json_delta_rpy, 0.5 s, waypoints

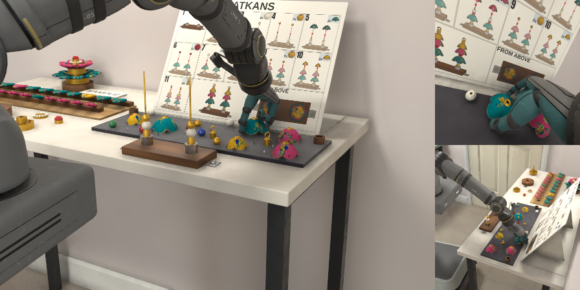R 645 -181 20, 9 30 -95, 84 -53 -9, 37, tips 13 5 104, 12 73 106, 5 36 60. Camera -422 -512 344, 89 35 -31, 36 -93 0

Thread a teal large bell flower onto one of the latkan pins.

{"arm": {"position": {"x": -43.4, "y": 5.7, "z": 71.9}, "rotation": {"roll": 0.0, "pitch": -0.1, "yaw": 1.9}, "grip": 0.42, "thumb": {"thumb_x": 0.1, "thumb_y": 1.5, "thumb_z": 0.1}, "index": {"index_x": 0.1, "index_y": -1.9, "index_z": 0.1}, "middle": {"middle_x": 0.0, "middle_y": 0.0, "middle_z": -0.7}}}
